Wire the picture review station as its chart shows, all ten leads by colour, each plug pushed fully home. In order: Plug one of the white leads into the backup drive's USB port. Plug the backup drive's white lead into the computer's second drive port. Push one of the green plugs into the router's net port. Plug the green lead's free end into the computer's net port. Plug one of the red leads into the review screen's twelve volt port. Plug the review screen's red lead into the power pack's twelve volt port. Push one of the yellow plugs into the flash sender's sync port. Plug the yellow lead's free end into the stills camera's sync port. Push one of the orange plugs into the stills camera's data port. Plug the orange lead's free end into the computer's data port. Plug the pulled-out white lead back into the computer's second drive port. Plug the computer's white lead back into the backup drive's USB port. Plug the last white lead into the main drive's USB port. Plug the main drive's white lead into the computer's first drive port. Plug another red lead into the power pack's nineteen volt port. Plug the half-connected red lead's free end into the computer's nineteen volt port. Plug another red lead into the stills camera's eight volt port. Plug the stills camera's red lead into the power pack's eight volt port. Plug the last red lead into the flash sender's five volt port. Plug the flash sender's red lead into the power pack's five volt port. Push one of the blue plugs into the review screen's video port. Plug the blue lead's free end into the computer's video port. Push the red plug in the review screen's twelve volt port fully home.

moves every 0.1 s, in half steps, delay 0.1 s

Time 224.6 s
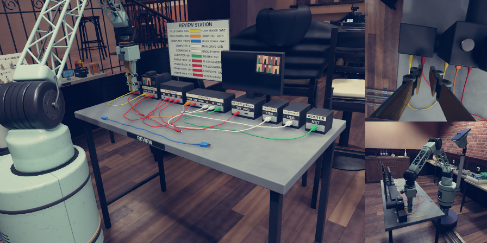C521 R416599665501600501572500430020e401444567

R541502382497530501500
R553500385497536501500
R559500386496538502500
R558500388494540501500
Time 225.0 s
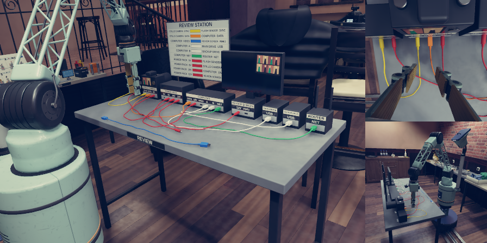C521 R425599640500600502554502416056e407432552

R559500386494540501500
R558500388494540501500
R558500388494540499500
R558500388494540499500
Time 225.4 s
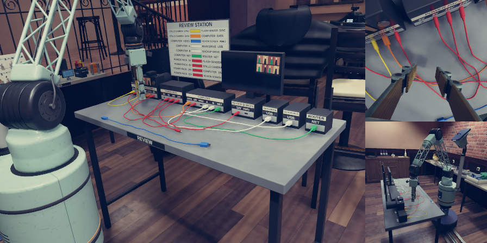C521 R437599615499600502527502404056e414424539

R558500388494538499500
R561500387496538500500
R558502388496540500500
R558500388494540499500
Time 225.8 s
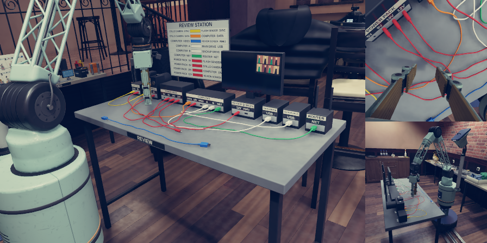C521 R450599591499600502497502400056e421418526

R558502388494540499500
R560500389494540499500
R559500386494538499500
R558502388495538497500
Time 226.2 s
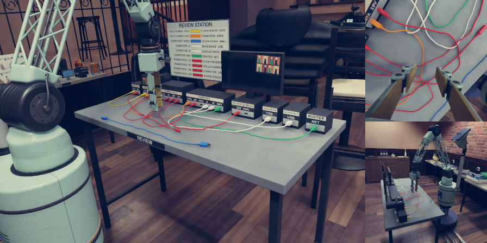C521 R462599566499600502468501405056e428413513

R558502388495540497500
R558500392495538497500
R554500399494534499500
R545500413494530499500
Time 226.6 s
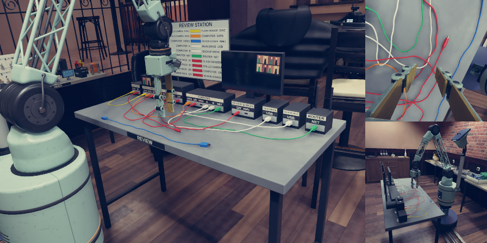C521 R474599543499600502443501418056e435411500

R538502432494526499500
R527500449495518497500
R518502467495512497500
R512502481
